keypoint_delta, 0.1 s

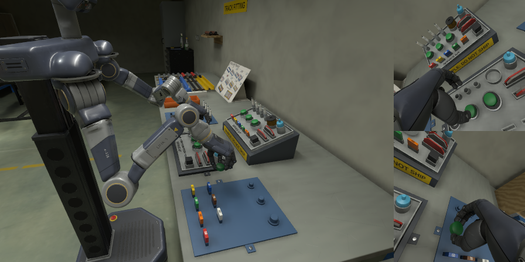R 79 455 586, 0 100 0, 100 0 0, 24, tips 16 27 124, 24 66 125, 6 65 125, -10 40 60, -21 40 54. L 2 445 874, 1 100 -1, -98 0 -22, 59, tips 15 -10 124, 24 -84 125, 6 -84 125, -10 -40 66, -21 -40 59. Base. Camera 544, -1 47 88, 100 1 0

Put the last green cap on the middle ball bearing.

R485491551515499498485499500t501517496i499494498m499491497r500501497l500501498 L480500537504499501495499499t500500500i500500500m500500500r500500500l500500500
